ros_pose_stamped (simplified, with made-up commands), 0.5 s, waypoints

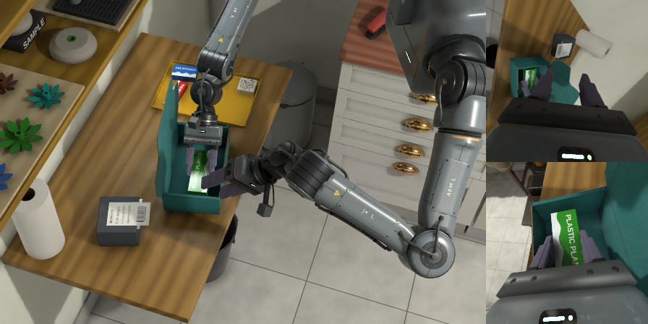R 568 24 61, 18 71 -69, 97 -25 0, 49. L 550 231 273, 72 -25 -64, 67 0 75, 51. Base. Camera 652 1197 1620, -10 -60 -79, -99 15 1
right_pose: {position: {x: 0.5680, y: 0.0235, z: 0.0607}, orientation: {x: -0.726, y: -0.561, z: -0.313, w: 0.244}}
right_gripper: {position: 0.0494}
left_pose: {position: {x: 0.5504, y: 0.2306, z: 0.2727}, orientation: {x: 0.676, y: 0.604, z: 0.204, w: 0.369}}
left_gripper: {position: 0.0508}
base: {forward: 0.0000, left: 0.0000, turn_left: 0.000}

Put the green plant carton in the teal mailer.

right_pose: {position: {x: 0.5682, y: 0.0227, z: 0.0234}, orientation: {x: -0.726, y: -0.562, z: -0.313, w: 0.244}}
right_gripper: {position: 0.0469}
left_pose: {position: {x: 0.5508, y: 0.2304, z: 0.2728}, orientation: {x: 0.676, y: 0.604, z: 0.204, w: 0.370}}
base: {forward: 0.0000, left: -0.0002, turn_left: 0.000}
